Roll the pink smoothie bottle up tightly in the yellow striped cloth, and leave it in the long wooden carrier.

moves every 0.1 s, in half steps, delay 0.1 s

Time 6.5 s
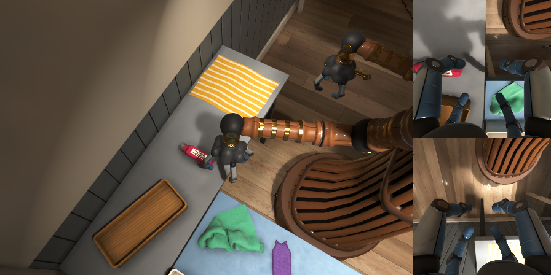C565 R618809447500600500402500480069t500455679i545500679m500544679r456500679e700728384 L503810361493599489597509522110t500565679i565500679m500435679r435500679e610733350

Le485518445
Le484516446
Le483512454
hold
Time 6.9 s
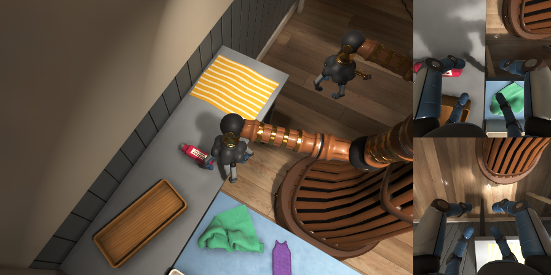C565 R618809447500600500402500480069t500455679i545500679m500544679r456500679e700728384 L503810361493599489597509522110t500565679i565500679m500435679r435500679e608737338

hold
hold
hold
Re508500509
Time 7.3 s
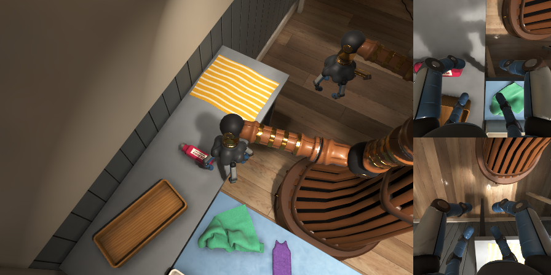C565 R618809447500600500402500480069t500455679i545500679m500544679r456500679e700728384 L503810361493599490597509522110t500565679i565500679m500435679r435500679e606737335

Re515500520 L501498498
hold
hold
hold
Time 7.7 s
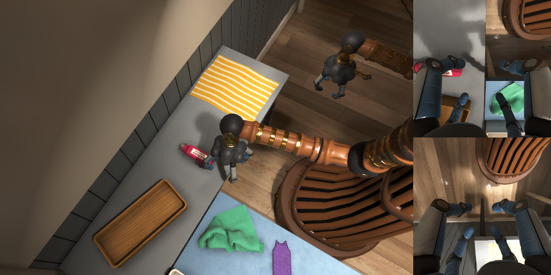C565 R618809447500600500402500480069t500455679i545500679m500544679r456500679e702728387 L503810361493599490597509522110t500565679i565500679m500435679r435500679e606737335

hold
B503500500
B511500500
B523500500
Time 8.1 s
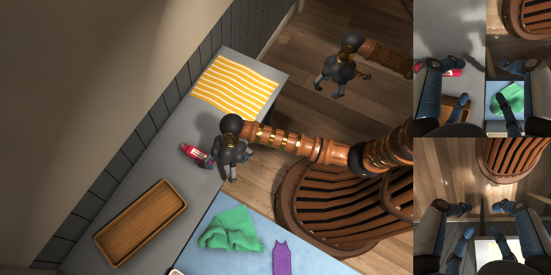C565 R618809448500600500402500480069t500455679i545500679m500544679r456500679e701728387 L503810361493599490597509522110t500565679i565500679m500435679r435500679e606737336

R496502502500500500500 B535500500
R493502505 B543500500
B547500499
B545500499
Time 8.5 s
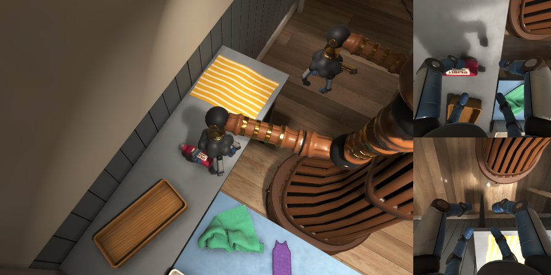C565 R603809456500600500402500480069t500455679i545500679m500544679r456500679e689728394 L488810370493599490597509522110t500565679i565500679m500435679r435500679e594737343

B539500500
B530500500
B519500500
hold
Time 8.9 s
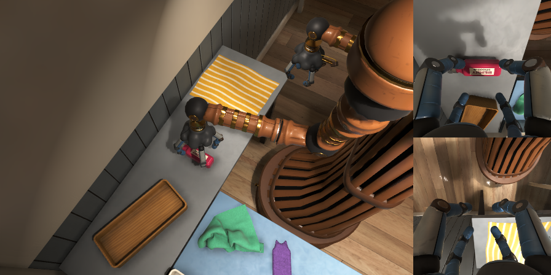C565 R589810465500600500402500480069t500455679i545500679m500544679r456500679e674728403 L474810379494599490597509522110t500565679i565500679m500435679r435500679e579737352

hold
hold
hold
hold
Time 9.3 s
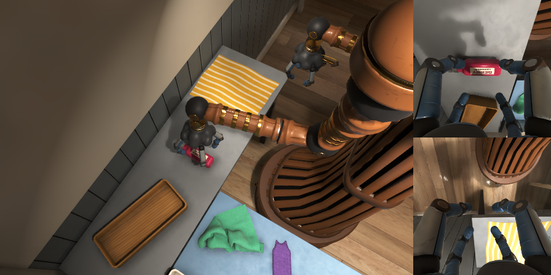C565 R590809464500600500402500480069t500455679i545500679m500544679r456500679e673728403 L474809378493599490597509522110t500565679i565500679m500435679r435500679e578737353

hold
hold
hold
hold
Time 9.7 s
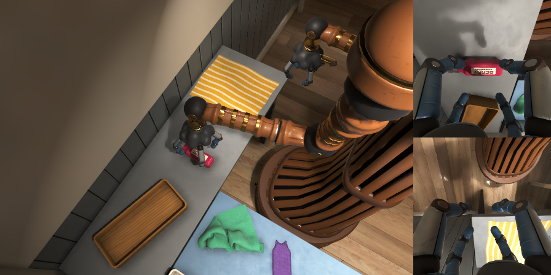C565 R588810465500600500402500480069t500455679i545500679m500544679r456500679e672728404 L473810379493599490597509522110t500565679i565500679m500435679r435500679e577737352

L501510498e500498513
L498528499e500496523
L496546499500502500500e494498511
L494558501t500497500i497500500m500503500r503500500e487500495
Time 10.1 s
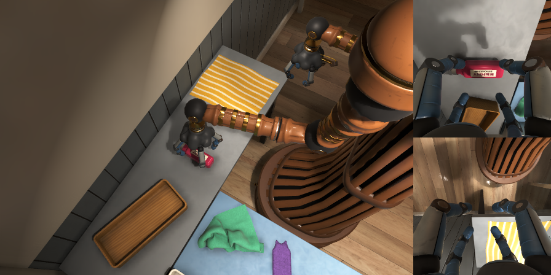C565 R589809465500600500402500480069t500455679i545500679m500544679r456500679e673728404 L473814378493599490597509521110t500565679i565500679m500435679r435500679e577737355

L496556499500502500500t500492500i491500500m500509500r509500500e484502488
L497546498t500488500i488500500m500512500r512500500e487504487
L500534500t500488500i488500500m500512500r512500500e492502491
L502524501t500488500i487500500m500513500r513500500
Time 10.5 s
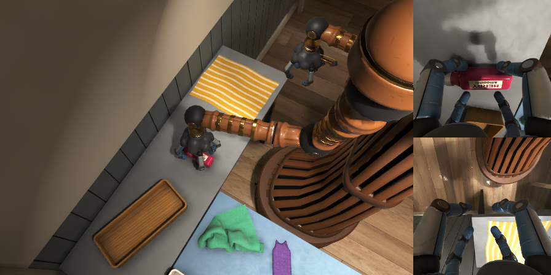C565 R589809465500600500402500480069t500455679i545500679m500544679r456500679e673728404 L472826379494599489598508520092t500556679i556500679m500444679r444500679e574737353

L503514500t500488500i487500500m500513500r513500500
R500500500 L501504498t500498499i498500499m500502499r502500499
Lt500496499i494500498m500507498r506500498
Lt500492497i487500495m501514495r513500495
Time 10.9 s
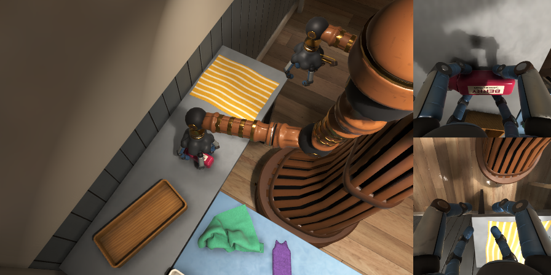C565 R589809465500600500402500480069t500455679i545500679m500544679r456500679e672728404 L472829379494599490598508520074t500547679i546500679m499453679r453500679e573737353

Lt500486495i480500492m501521492r521500492
Li482499493m501519493r519501493
Li484498494r516502494
Lt500488496i484497495m502516495r515504495
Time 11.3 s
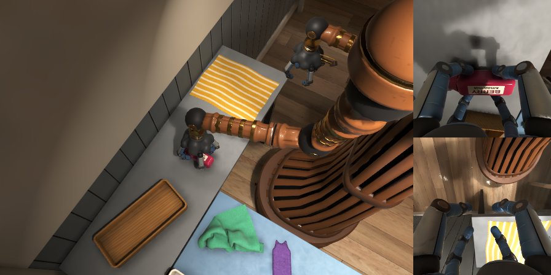C565 R589809465500600500402500480069t500455679i545500679m500544679r456500679e672728404 L472829379494599490598508520067t500544678i542502677m498457678r457498677e573737352

Li484496495
Lm503516495r515505495
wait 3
L502496501i484495494m504516494r516506494
hold
L501496498
hold
Lm505515494r516507495
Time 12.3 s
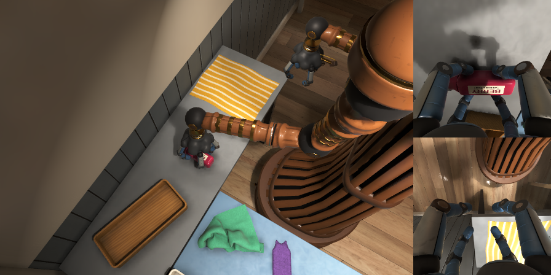C565 R589809465500600500402500480069t500455679i545500679m500544679r456500679e672728404 L472829379494599490598508520067t500544678i542502677m498457678r457499677e573737353

L501488498
L503472500
L503448500i484494494m506515494r516508494
L502422501
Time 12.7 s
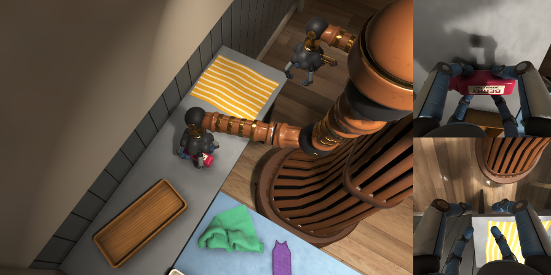C565 R589809465500600500402500480069t500455679i545500679m500544679r456500679e672728404 L472826379494599490598508520067t500544678i542502677m498458678r457499678e574737353

L505414504500502500500e512498507
L510426510500506500500e513498510
L517446524500514500500e520492533
L526470541498522499500i484493494m507515494r516509494e526488541
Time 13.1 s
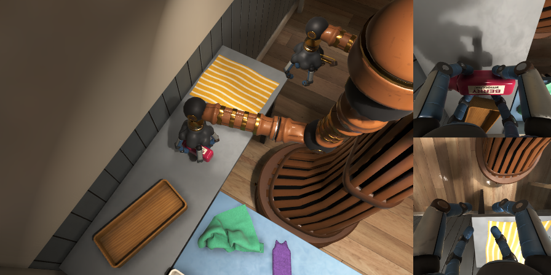C565 R589810465500600500402500480069t500455679i545500679m500544679r456500679e672728404 L473810380493599491598509518067t500544678i542502677m498458678r457499678e577736356

L532486553497530500500e531484545
L537494560499534502500e541480552
L540496562500534500500e538480545
L541498565500534500500t500487495m508515494r515510494e533480539
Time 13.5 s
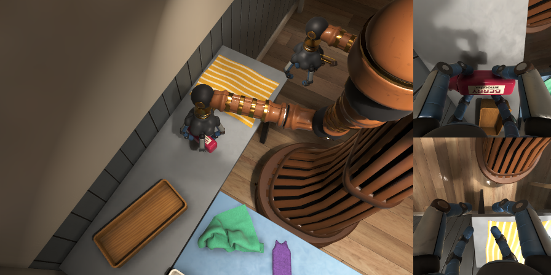C565 R589810465500600500402500480069t500455679i545500679m500544679r456500679e672728404 L479806391491599492600509496067t500545678i542502677m498458678r457499678e585733366

L540498562500534500500e535476546
L540498562500536500500e537476544
L538498562500536500500e528486522
L538498562500534500500e524484521
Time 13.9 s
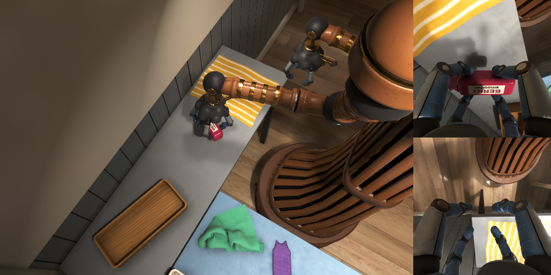C565 R589810465500600500402500480069t500455679i545500679m500544679r456500679e672728404 L488806406489599495595509469067t500545678i542502678m498458678r457500678e593728375

L539496561500534500500i484492494m509515494r515511494e526482523
L539496564500536500500e519492508
L539498561500536500500e511500496
L539498561500534500500
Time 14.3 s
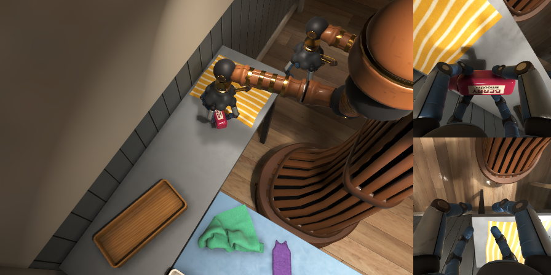C565 R589810465500600500402500480069t500455679i545500679m500544679r456500679e672728404 L496807420488599497582508444067t500545678i542502678m499458678r457500678e598725378

L538496562503534500500
L537496560503534500500
L539498561500536500500
L539498561500536500500i484491494m510514495
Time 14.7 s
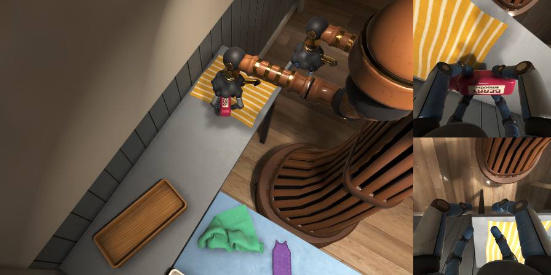C565 R589810465500600500402500480069t500455679i545500679m500544679r456500679e672728404 L505807435488599501565508424067t500545678i542502678m499458678r457500678e599726377

L537498560503534500500
L536496561503534500500e488504499
L537500560503534500500
L534510554501532498500
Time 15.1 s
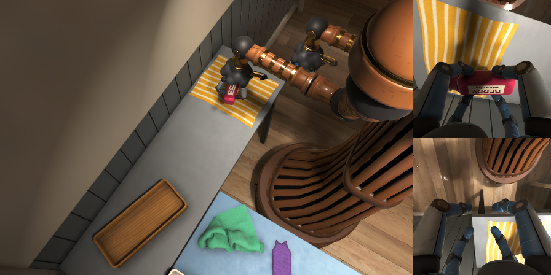C565 R589810465500600500402500480069t500455679i545500679m500544679r456500679e672728404 L513807449488599504541508409067t500545678i542502678m499457678r457500678e598726377

L528526545500526500500
L519546530502518501500
L512552514503510500500
L505544504503504500500m511515494
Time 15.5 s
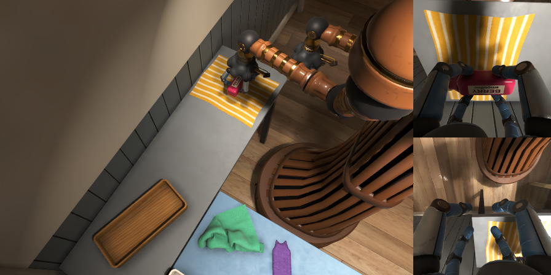C565 R589810465500600500402500480069t500455679i545500679m500544679r456500679e672728404 L519814460489599505522507403067t500545678i542502678m499457678r457500678e595726379

L501526498e495500503
L501508496e500498503
hold
hold
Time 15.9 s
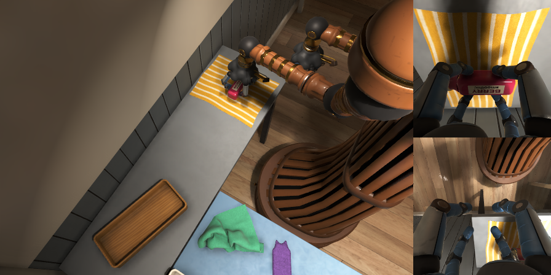C565 R589809465500600500402500480069t500455679i545500679m500544679r456500679e672728404 L520821461490599506520508402067t500545678i542502678m499457678r457500678e593726380

hold
Li483490493m512514494
hold
hold
L500498497
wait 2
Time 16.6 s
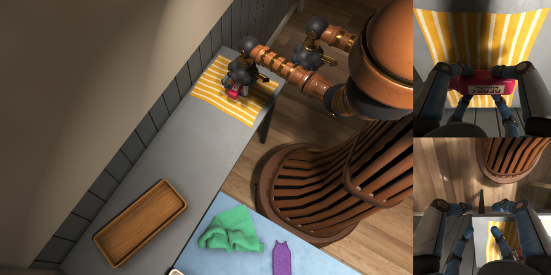C565 R589810465500600500402500480069t500455679i545500679m500544679r456500679e672728404 L520821461490599506520508402068t500544678i542502678m499457678r457500678e593726380

hold
L501504496
L501516496
L499522494
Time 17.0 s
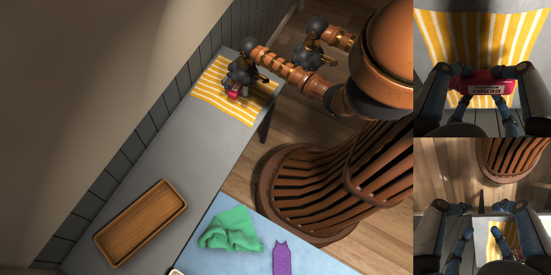C565 R589810465500600500402500480069t500455679i545500679m500544679r456500679e672728404 L520822461490599506520508402067t500544678i542502678m499457678r457500678e593726379

L501524493500502500500
L501518496
L501514498t500490496i487492495m504511496r511508496
L501506498t500497499i496497499m503504499r504503499
